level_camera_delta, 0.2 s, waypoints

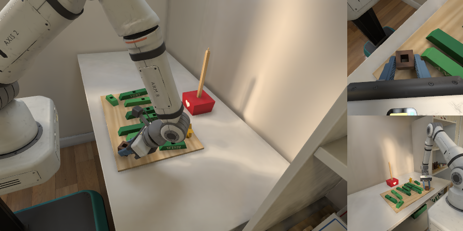R -112 500 450, -66 71 24, 34 0 94, 37. Base. Camera 529, 6 61 79, 100 -9 0

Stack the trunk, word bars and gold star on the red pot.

R500500500500500500463 B500500500
